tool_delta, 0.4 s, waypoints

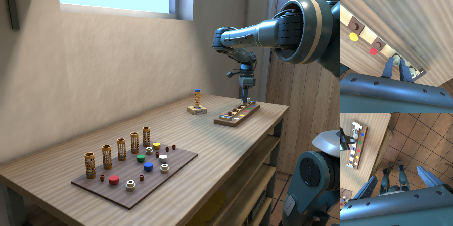R 661 15 1158, 0 100 0, 100 0 9, 110. L 374 328 1293, 1 100 1, 9 -1 100, 18. Base. Camera 392, 0 29 96, 100 0 0

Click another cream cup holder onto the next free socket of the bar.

R500500500 L500499496500500500513 B500500500
